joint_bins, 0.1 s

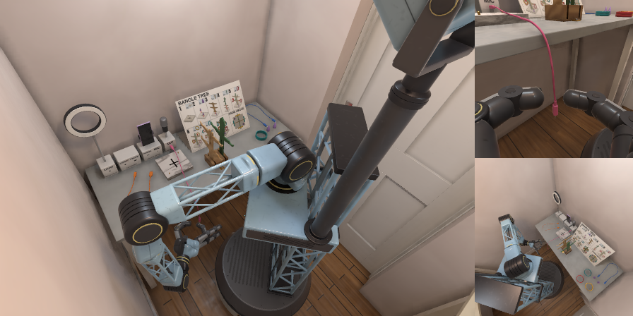R joints -37 88 6 101 -54 84 -76, 410 54 746, 2 -99 -11, -100 -1 -5, 22, tips 0 -24 158, 30 124 157, 0 21 160, -30 125 157. Torso joints 617. Camera 182 620 1902, 6 -66 -74, -98 -16 7

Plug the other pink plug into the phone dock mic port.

127 136 127 121 125 129 123 36 128 128 128 128 128 128 128 128 128 128 128 128 128
